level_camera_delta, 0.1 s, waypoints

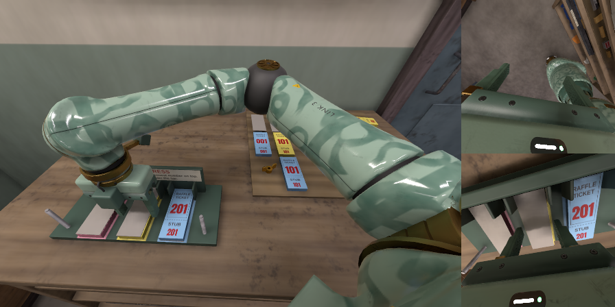R -201 344 203, 0 100 0, 100 0 -4, 62. L -436 327 -175, 0 100 0, 80 0 60, 110. Base. Head -37 41. Camera 386, 0 66 75, 100 0 0

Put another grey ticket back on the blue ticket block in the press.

R501493500500499499500 L500500500500500500500 B500500500 E502500
